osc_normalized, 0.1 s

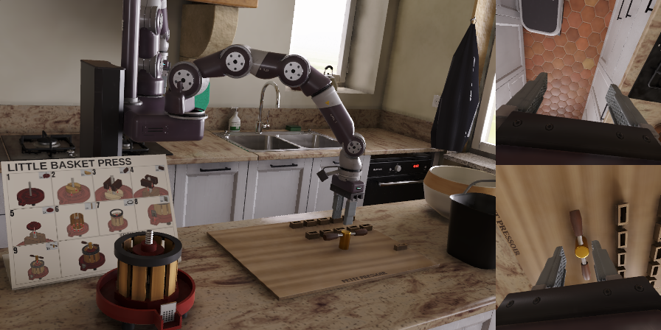R 445 -509 114, 0 0 -100, 1 100 0, 43. L 190 415 355, 0 0 -100, 0 100 0, 94. Base. Camera -547 -1570 623, 50 83 -26, 86 -50 10

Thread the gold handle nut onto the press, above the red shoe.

[0.036, 0.001, -0.037, 0.000, 0.000, 0.000, 0.09, 0.004, 0.000, -0.001, 0.000, 0.000, 0.000, -1.00, 0.000, 0.000, 0.000]
